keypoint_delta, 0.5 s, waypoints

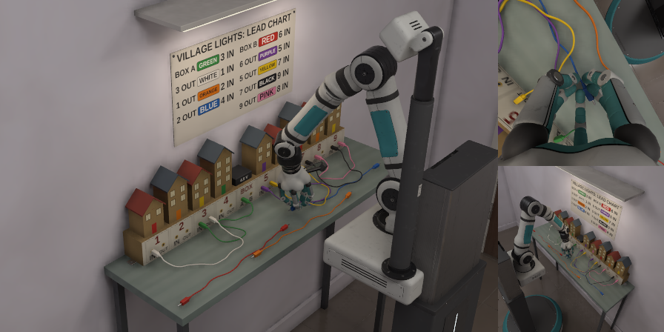R 177 1316 2038, 20 96 21, -66 29 -69, 19, tips 0 -16 147, 16 -5 147, 12 14 147, -12 14 147, -16 -5 147. Base. Camera 2229, 1 50 86, 100 -1 0

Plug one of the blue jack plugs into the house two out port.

R455492467490506486509497509t500500500i500500500m489498496r511496496l500500500 B500500500
